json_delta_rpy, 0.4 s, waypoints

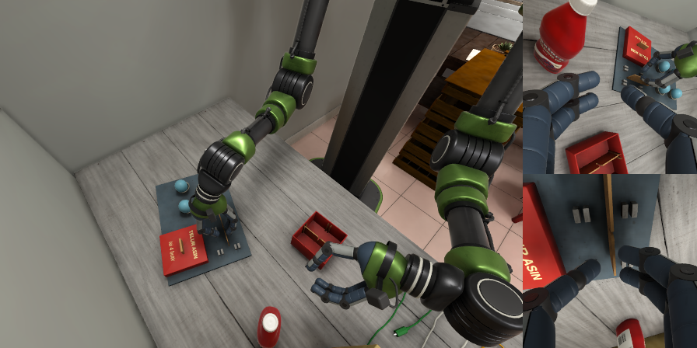R 631 -180 68, 3 22 -97, -84 54 10, 17, tips 0 -17 145, 12 16 147, -12 16 147. L 640 91 225, 40 -68 -62, -45 -73 51, 20, tips 0 19 145, 12 -18 147, -12 -18 147. Base. Camera 795 69 702, -49 -34 -80, -57 82 0

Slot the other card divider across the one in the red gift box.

{"right": {"position": {"x": -21.4, "y": -24.0, "z": 35.5}, "rotation": {"roll": -0.1, "pitch": 1.1, "yaw": 0.0}, "grip": 0.14, "thumb": {"thumb_x": 0.0, "thumb_y": -0.3, "thumb_z": 0.1}, "index": {"index_x": 0.0, "index_y": 0.1, "index_z": 0.1}, "middle": {"middle_x": 0.0, "middle_y": 0.2, "middle_z": 0.4}}, "left": {"position": {"x": -0.1, "y": 0.0, "z": 0.0}, "thumb": {"thumb_x": 0.0, "thumb_y": -0.4, "thumb_z": 0.1}, "index": {"index_x": 0.0, "index_y": -0.4, "index_z": 0.1}, "middle": {"middle_x": 0.0, "middle_y": -0.4, "middle_z": 0.1}}, "base": {"forward": 0.2, "left": -0.1, "turn_left": 0.0}}
